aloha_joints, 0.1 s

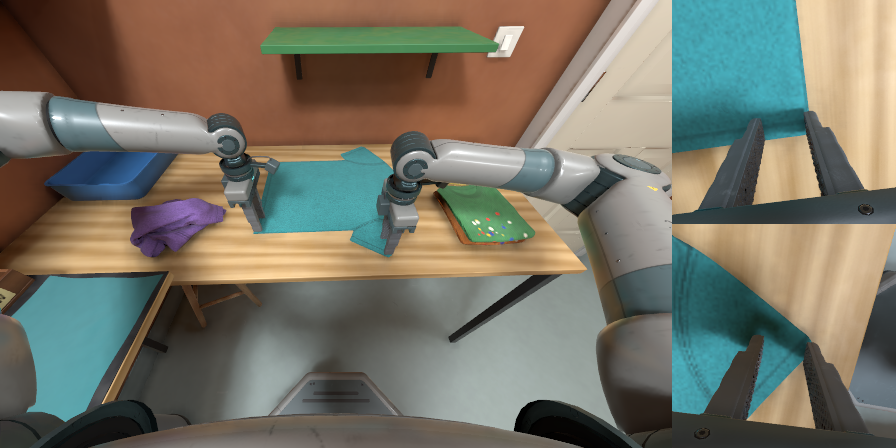R joints 82 37 -83 123 86 -95 -7, 490 -137 28, 0 0 -100, -100 -5 0, 40. L joints 105 42 -114 111 96 -73 -22, 567 225 28, 0 0 -100, -100 -4 0, 40. Torso joints 591. Base. Head 0 49. Camera 134 0 513, 66 0 -75, 0 -100 0
[1.841, 0.734, -1.995, 1.938, 1.669, -1.279, -0.378, 0.31, 1.437, 0.641, -1.454, 2.151, 1.500, -1.660, -0.117, 0.31, 0.591, 0.000, 0.000, 0.000, 0.000, 0.850]

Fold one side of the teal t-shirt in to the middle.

[1.831, 0.733, -1.999, 1.940, 1.656, -1.268, -0.372, 0.31, 1.426, 0.643, -1.461, 2.152, 1.484, -1.652, -0.118, 0.31, 0.590, 0.000, 0.000, 0.000, 0.000, 0.850]
